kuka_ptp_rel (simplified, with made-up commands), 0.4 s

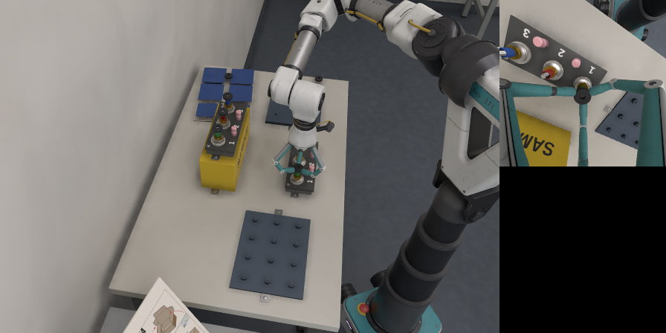R joints 45 84 -72 128 -110 72 167, 283 -320 55, 0 0 -100, 51 86 0, 23, tips 0 -18 167, 16 9 167, -14 9 167. Torso joints 478. Base. Camera 743 461 1063, -25 -63 -74, -94 35 2

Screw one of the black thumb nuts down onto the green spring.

PTP_REL {A1 0.01, A2 -0.02, A3 0.00, A4 -0.04, A5 0.04, A6 0.01, A7 -0.26}
GRIP(8.4)
SET_thumb({thumb_x 0.0, thumb_y -6.7, thumb_z 3.3})
SET_index({index_x 7.3, index_y 4.9, index_z 4.6})
SET_middle({middle_x -6.9, middle_y 5.1, middle_z 4.9})
